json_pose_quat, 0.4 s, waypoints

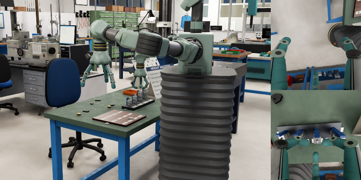R 419 -417 106, 0 0 -100, -81 -59 0, 39, tips 0 -28 132, 24 13 132, -23 13 132. L 424 419 304, 0 0 -100, 0 -100 0, 142, tips 0 82 147, 71 -41 147, -71 -41 147. Base. Camera -39 1744 582, 22 -95 -22, -97 -22 1
{"right": {"position": [0.419, -0.417, 0.106], "rotation": [0.000, 0.892, -0.451, -0.002], "gripper": 0.039, "thumb": [0.000, -0.028, 0.132], "index": [0.024, 0.013, 0.132], "middle": [-0.023, 0.013, 0.132]}, "left": {"position": [0.424, 0.419, 0.304], "rotation": [0.000, -1.000, 0.000, 0.001], "gripper": 0.142, "thumb": [0.000, 0.082, 0.147], "index": [0.071, -0.041, 0.147], "middle": [-0.071, -0.041, 0.147]}, "base": [0.000, 0.000, 0.000]}

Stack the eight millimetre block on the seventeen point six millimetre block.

{"right": {"position": [0.406, -0.263, 0.121], "rotation": [-0.001, 0.916, -0.402, -0.001], "thumb": [0.000, -0.027, 0.132], "index": [0.024, 0.013, 0.133], "middle": [-0.023, 0.012, 0.132]}}
